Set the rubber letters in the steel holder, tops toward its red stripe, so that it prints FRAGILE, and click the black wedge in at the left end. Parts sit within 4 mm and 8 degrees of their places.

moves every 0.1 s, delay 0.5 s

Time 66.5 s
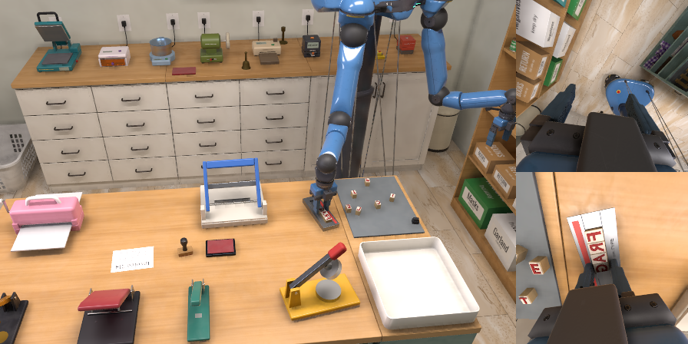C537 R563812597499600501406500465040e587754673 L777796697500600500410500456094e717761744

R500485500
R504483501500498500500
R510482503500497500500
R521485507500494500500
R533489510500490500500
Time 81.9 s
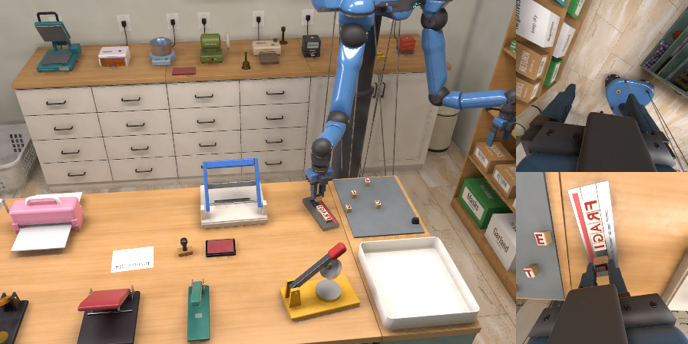C537 R559802607500600500406500465025e587758680 L777796697500600500410500456094e717761744

hold
hold
R500503500
R500507500
R500509501
R500509501
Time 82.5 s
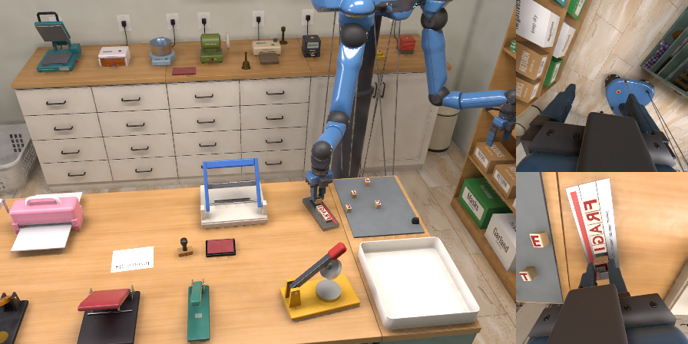C537 R559805607500600500407500464025e587758681 L777796697500600500410500456094e717761744

R500509500
R500508500
R500506500
R500506500
R501504498
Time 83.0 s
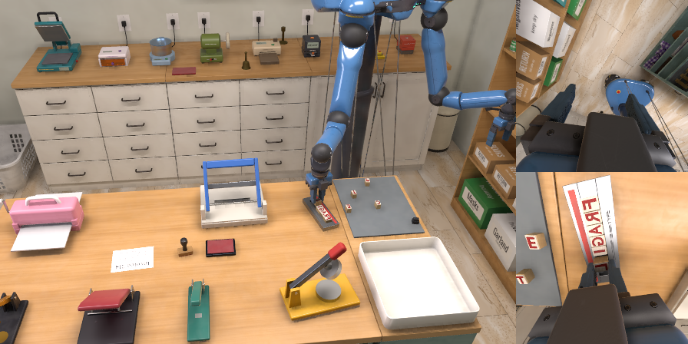C537 R559808607500600500407501464025e587758681 L777796697500600500410500456094e717761744

R502502497
hold
R501500499
hold
hold
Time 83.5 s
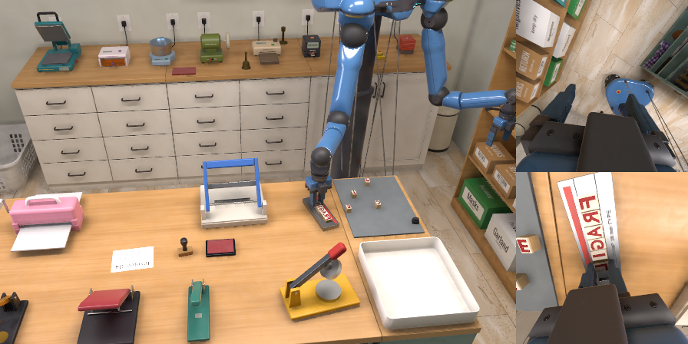C537 R559812607500600500407500464025e587758681 L777796697500600500410500456094e717761744

R501499500500500500517
hold
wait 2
R500500500
hold
R499499500
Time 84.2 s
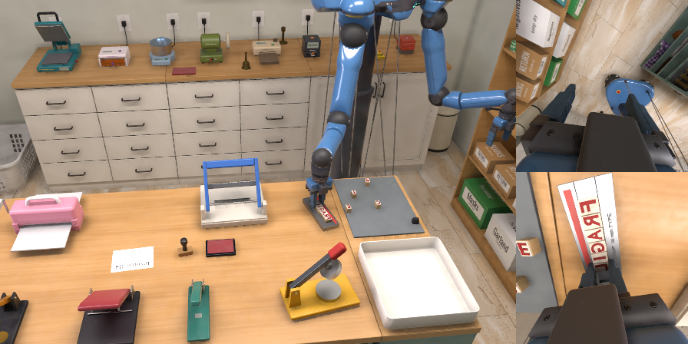C537 R560812606500600500406500465025e587758681 L777796697500600500410500456094e717761744

R499496500
R500493500
R500488500
R501484500500498500500
R504482500500494500500
R509483499500489500500
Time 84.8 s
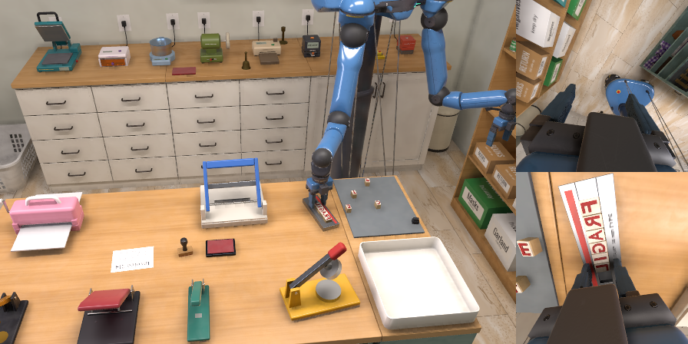C537 R560812606500600500407500464042e587758681 L777796697500600500410500456094e717761744

R516486498500480500500
R522490497500471500500
R528495496500464500500
R532499496500459500500
R533500495500457500500
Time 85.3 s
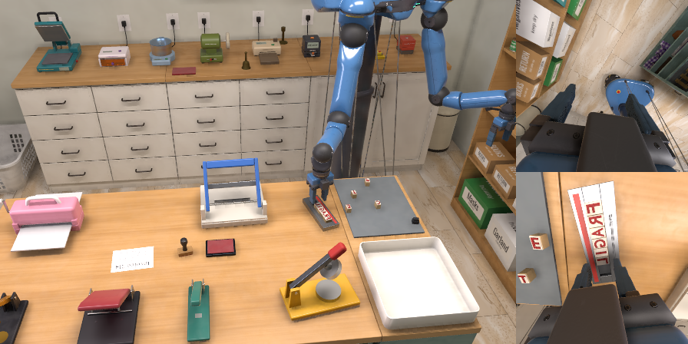C537 R561805606500600500408500461042e587758680 L777796697500600500410500456094e717761744

R532500495500457500500
R530501496500461500500
R525503497500467500500
R518505498500476500500
R511507499500485500500
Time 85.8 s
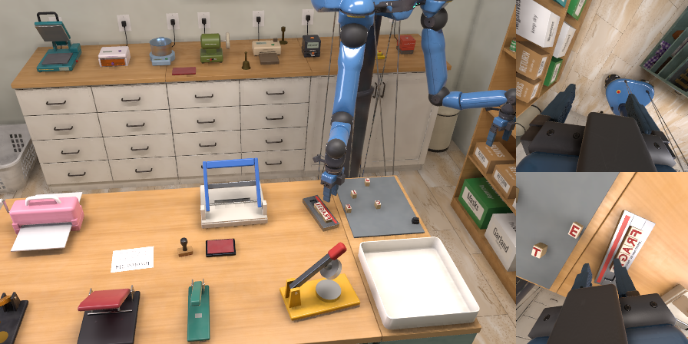C537 R574801604500600500444500417042e591758680 L777796697500600500410500456094e717761744

R505508500500493499500
R502508500
R500507500500500500500
R500504500
R500502500
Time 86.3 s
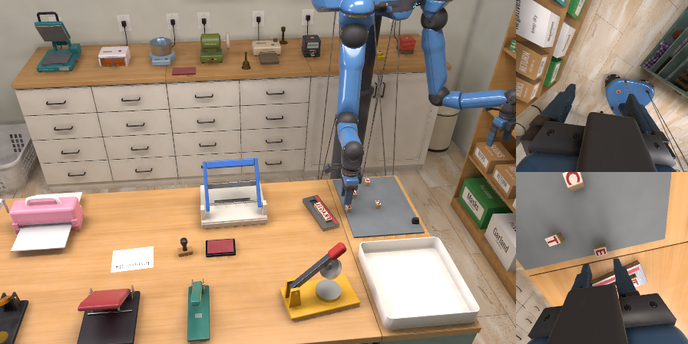C537 R588802601500600500508500400042e596758680 L777796697500600500410500456094e717761744

hold
hold
hold
R500504500
R500509501
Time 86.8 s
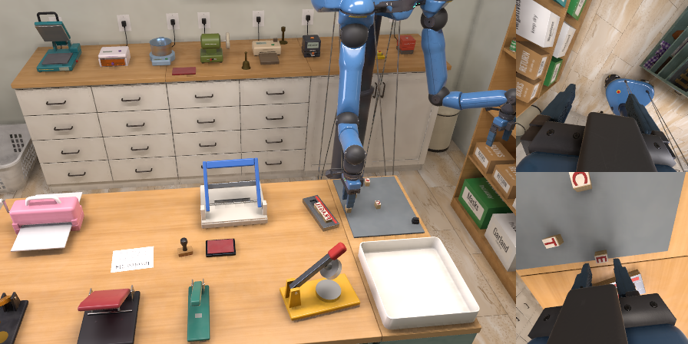C537 R589806601500600500514500401042e596759680 L777796697500600500410500456094e717761744

R500513501
R500514500500499500500
R500511500
R500506500
hold
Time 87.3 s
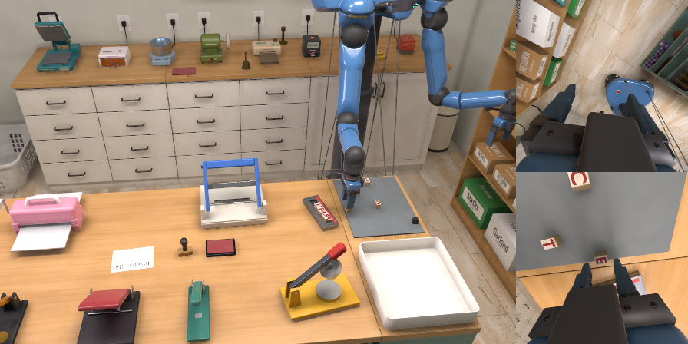C537 R590808601500600500514500401042e596759680 L777796697500600500410500456094e717761744

hold
hold
hold
R500500500500500500460
R500500500500500500460
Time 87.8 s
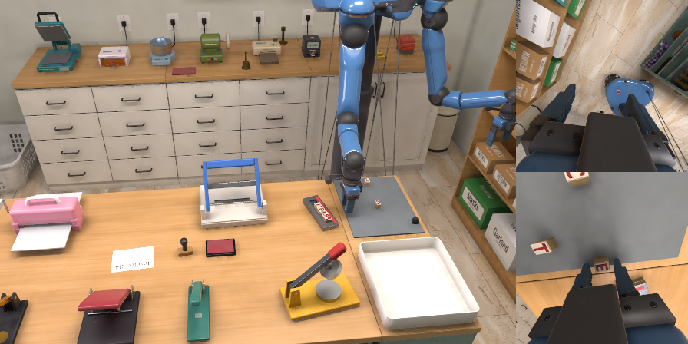C537 R590813601500600500515500401042e596759681 L777796697500600500410500456094e717761744

R500499500500500500460
hold
R500500500500500500466
hold
R500499500
R500496500
R500491500
R499485500
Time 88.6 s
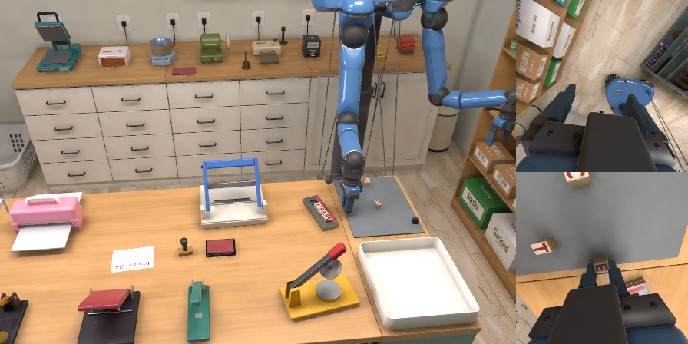C537 R590813601500600500515500401025e596759681 L777796697500600500410500456094e717761744

R498480501500502500500
R496478502500506500500
R491480503500511500500
R483484505500520500500
R476489507500529500500
R470494509500536500500
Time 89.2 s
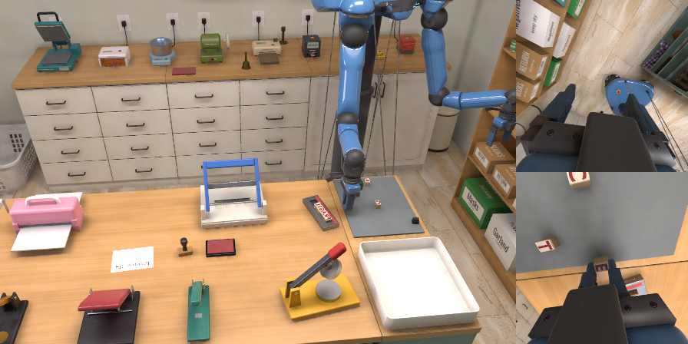C537 R589809601500600500515500401025e596759681 L777796697500600500410500456094e717761744

R466498510500541500500
R464500510500543500500
R465500510500543500500
R469500509500539500500
R473500508500533500500
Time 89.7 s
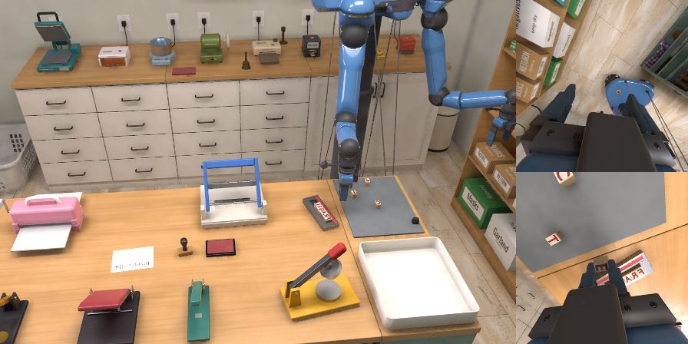C537 R583800604500600500484500401025e594759681 L777796697500600500410500456094e717761744

R481501506500524500500
R488502504501515500500
R494505502501507500500
R498507500
R500508500
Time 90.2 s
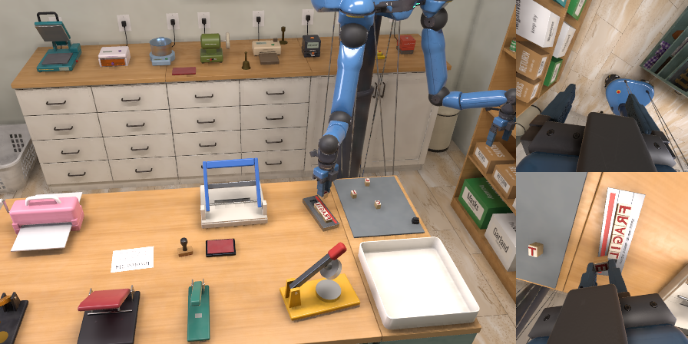C537 R564799609500600500419500441025e589759683 L777796697500600500410500456094e717761744

R500507500
R500506501
R500504501
R500502500
hold
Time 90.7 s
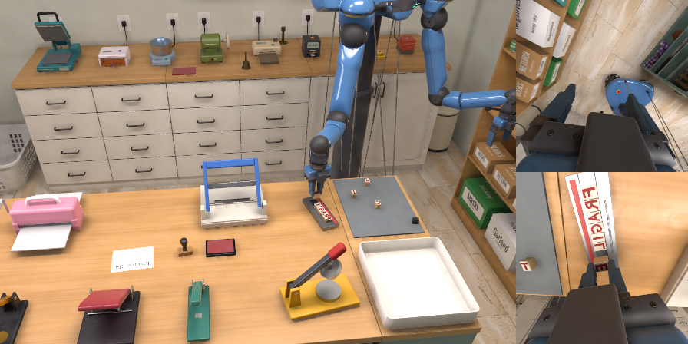C537 R558802611500600501407501464025e587759683 L777796697500600500410500456094e717761744

hold
R500504500
R500508500499501500500
R500509500
R500509500500500500500
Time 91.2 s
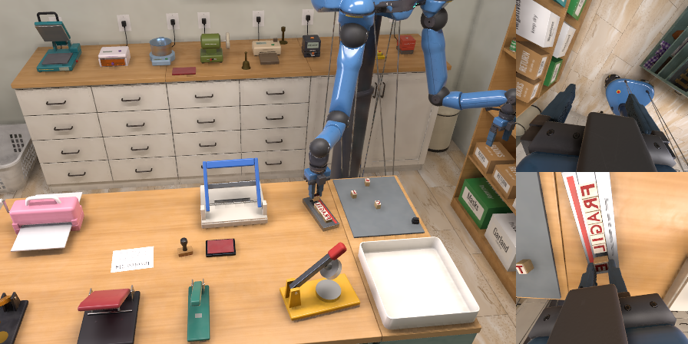C537 R558805611500600500407501464025e587759684 L777796697500600500410500456094e717761744

R500508500
R500507500
R500507500
R500506500
R501504498
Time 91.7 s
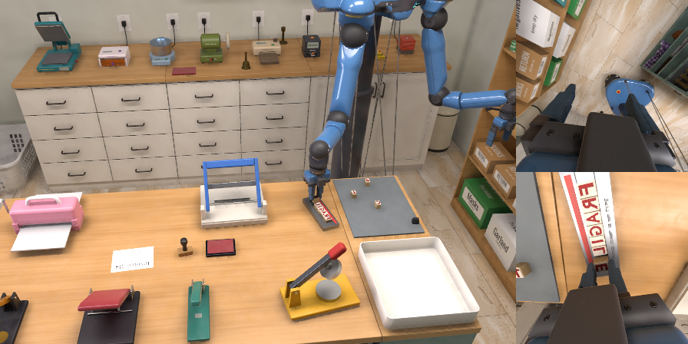C537 R558807611500600500406500465025e587759684 L777796697500600500410500456094e717761744

R502502496
hold
hold
hold
R500500499500500500517
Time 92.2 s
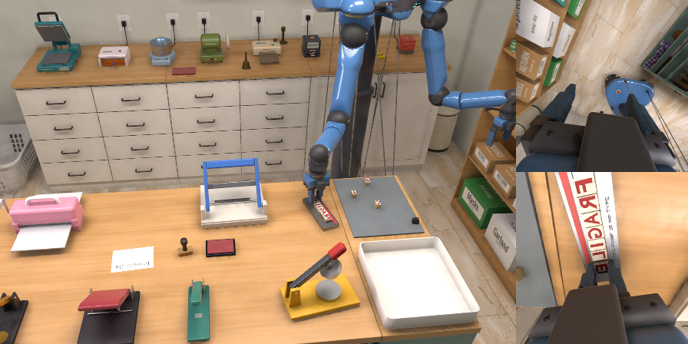C537 R558812611500600500407500464025e587759685 L777796697500600500410500456094e717761744

hold
hold
hold
hold
hold
R500497501
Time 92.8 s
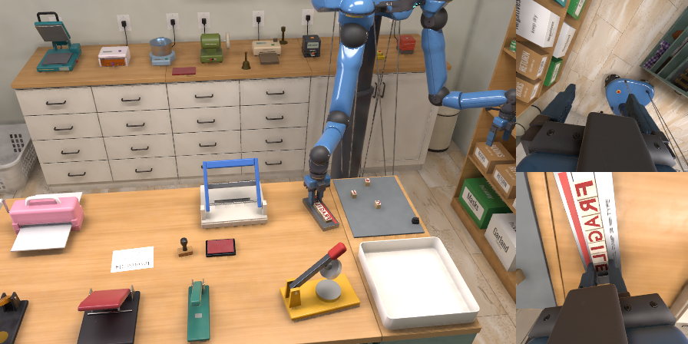C537 R558812610500600500407500464025e587759684 L777796697500600500410500456094e717761744

R500494501
R500490500
R500486500
R504483499500501500500
R510482498
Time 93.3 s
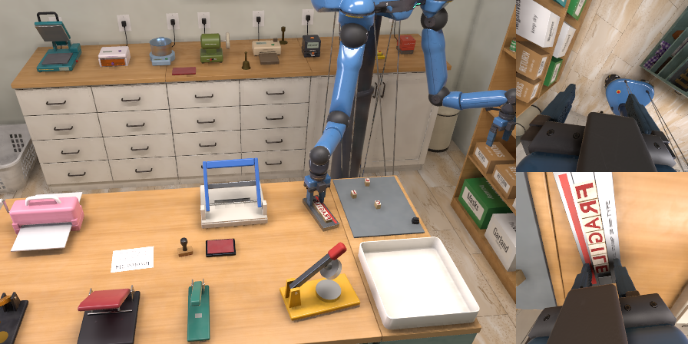C537 R558812609500600500407500464042e587759684 L777796697500600500410500456094e717761744

R519484495500503500500
R531489493500505500500
R542493490500506500500
R549497488500507500500
R553499487500508500500
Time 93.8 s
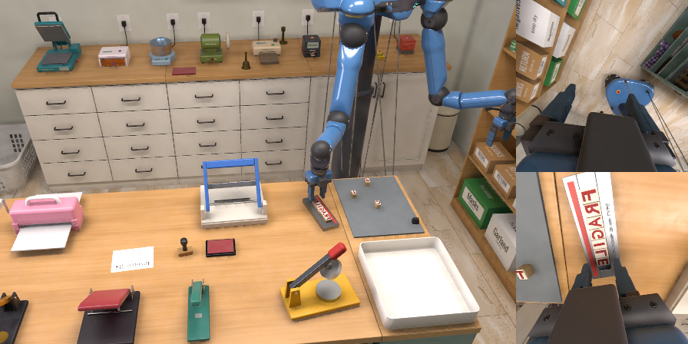C537 R560805609500600500406500465042e587759683 L777796697500600500410500456094e717761744

R555500487500508499500
R555500486500508499500
R554500486500509499500
R554500487500509499500
R555499487500508499500
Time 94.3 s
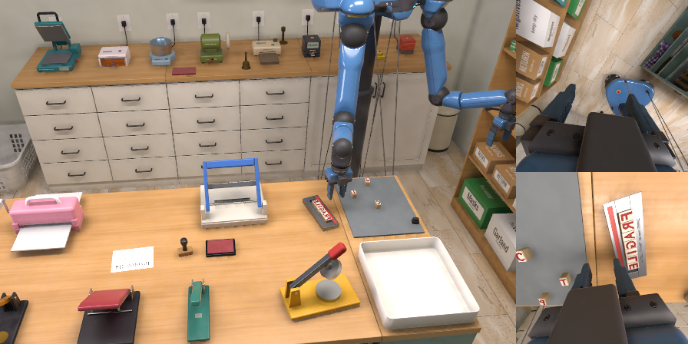C537 R580801604499600500403499475042e593759681 L777796697500600500410500456094e717761744

R555499486500508500500
R555500486499508500500
R555500487499508499500
R554499487500508499500
R550499488500507499500
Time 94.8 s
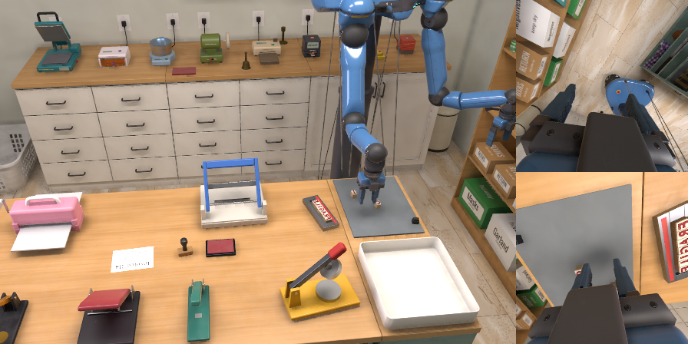C537 R610801597500600501400500492042e602757675 L777796697500600500410500456094e717761744

R545501489499507499500
R535503491499505499500
R523504494500503499500
R512506497500502500500
R504507499
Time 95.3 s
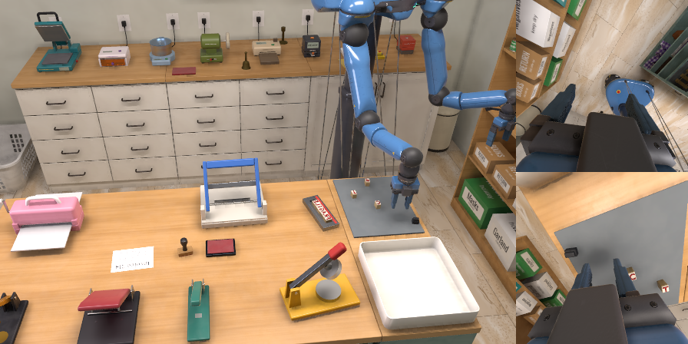C537 R641801589499600500400499507042e614750665 L777796697500600500410500456094e717761744

R501506499
R500505500
R500503500
hold
hold
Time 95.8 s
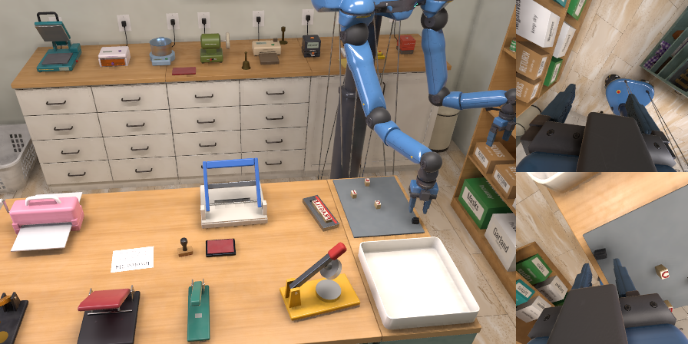C537 R655803585499600500401499514042e623743659 L777796697500600500410500456094e717761744

hold
hold
hold
R499500501
hold
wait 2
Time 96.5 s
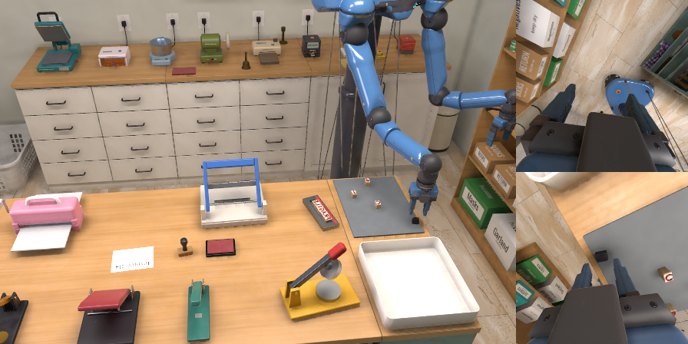C537 R655805585500600500401500514042e623742658 L777796697500600500410500456094e717761744

R500504500
R500509500
R500513500
R500514500
R500511500
R500506500
hold
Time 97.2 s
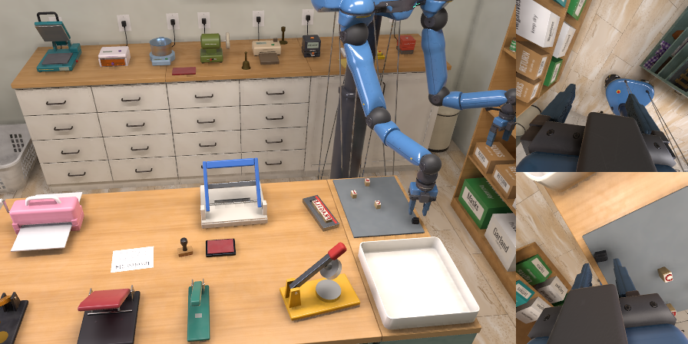C537 R654806585500600500401500514042e623742659 L777796697500600500410500456094e717761744

hold
hold
R500500501500500500460
R500500500500500500460
R500500500500500500460
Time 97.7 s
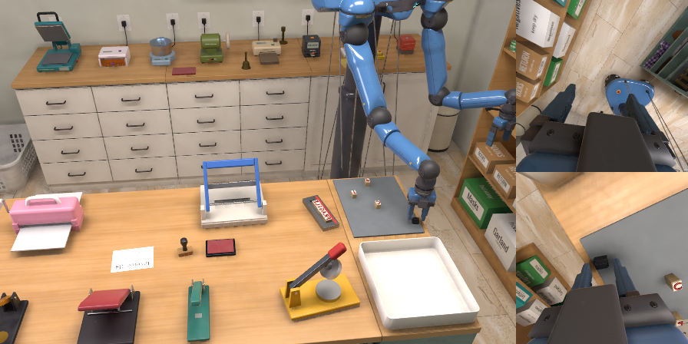C537 R655812585500600500401500514042e623742658 L777796697500600500410500456094e717761744

R500499500500500499468
hold
R500500500500500500500
R500499500
R500496500
R499491501
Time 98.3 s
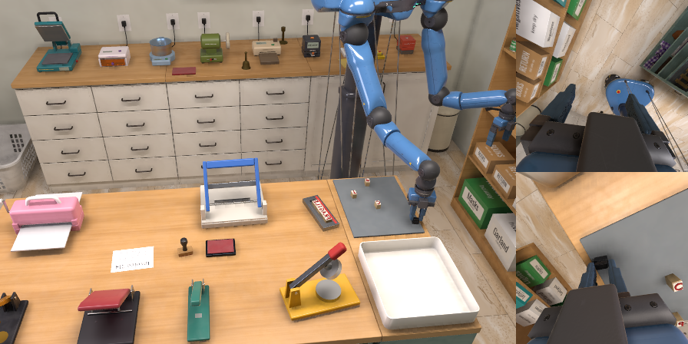C537 R655812585500600500401500514021e623742658 L777796697500600500410500456094e717761744

R499485501
R498480501
R493478502500499500500
R486479504500498500500
R474484508501496500500
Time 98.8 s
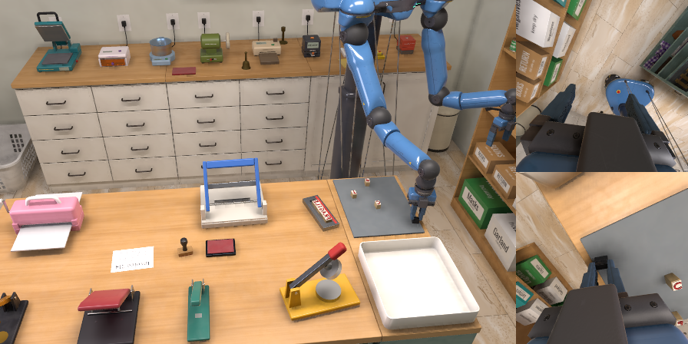C537 R655811585500600500401500514021e623742658 L777796697500600500410500456094e717761744

R463489511501495500500
R453495514500493501500
R446499516500492501500
R444500517500492500500
R444500517500492500500
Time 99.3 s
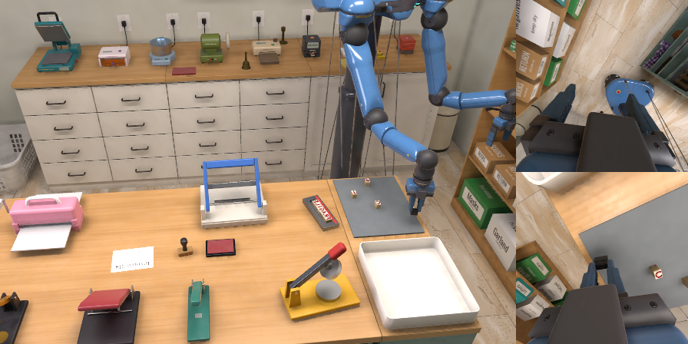C537 R650801587500600499401501512021e621745661 L777796697500600500410500456094e717761744

R443500517501492501500
R443501516501492501500
R444501516500491501500
R444500517500491501500
R444500517500492501500
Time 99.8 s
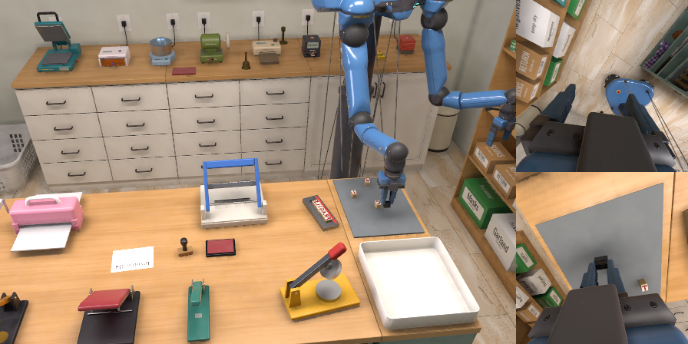C537 R623798595501600499400501498021e608754671 L777796697500600500410500456094e717761744

R443500516500492501500
R443501516501492501500
R445500516501492501500
R451500514500493501500
R458500512500494501500
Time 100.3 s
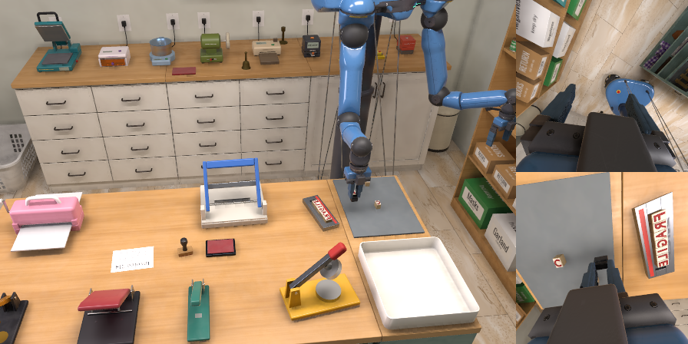C537 R592798604501600500402501482021e598759681 L777796697500600500410500456094e717761744

R470501509500495500500
R481502506500497500500
R491505502
R497507500
R499507500
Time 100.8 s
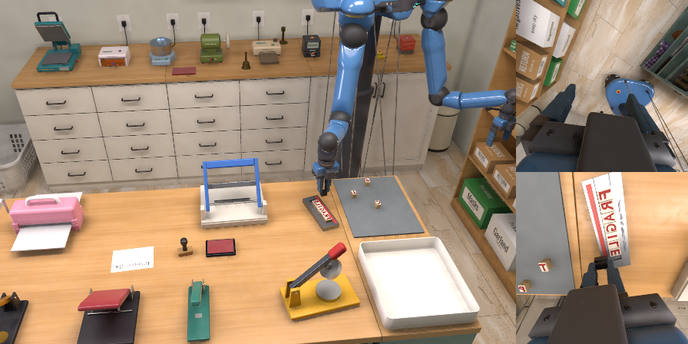C537 R563799613500600500405500468021e590760686 L777796697500600500410500456094e717761744

R500507500
R500506500
R500504500
R500502501
hold
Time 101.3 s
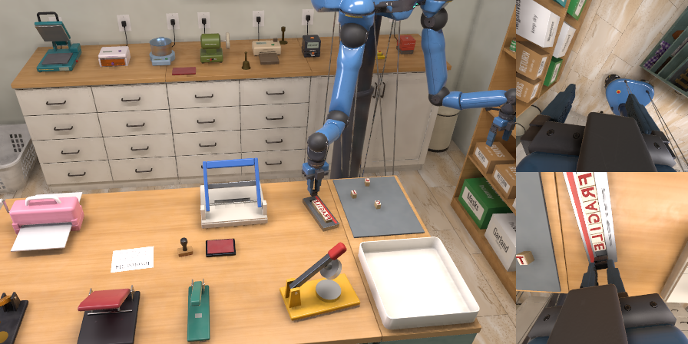C537 R556801615500600500406500465021e587760686 L777796697500600500410500456094e717761744

R500500500
hold
hold
hold
R500503500
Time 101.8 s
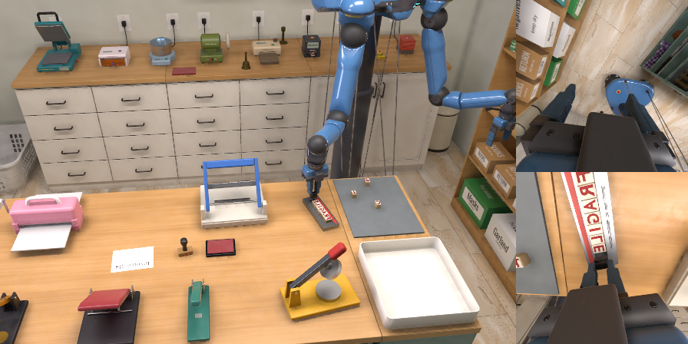C537 R556804615500600500406500465021e587760687 L777796697500600500410500456094e717761744

R501507499
R501510499
R500510500
R500508500
R500507500
R500507500
R500506500
